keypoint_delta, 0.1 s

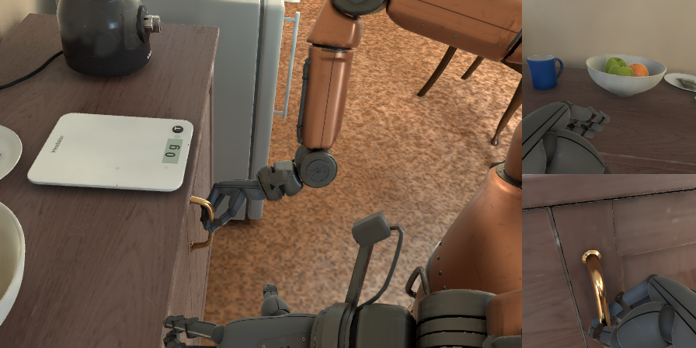R -47 607 531, -48 58 -66, -81 0 59, 0, tips 14 33 104, 17 41 103, 4 46 105, -11 45 103. L -8 381 229, -36 62 70, 89 2 45, 81, tips 13 10 103, 18 -89 104, 3 -89 105, -11 -90 102. Camera 845, 5 67 74, 100 -7 0

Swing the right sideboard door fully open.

R501500501504499498497499503t505538474i499484490m500489494r502491496 L500500500
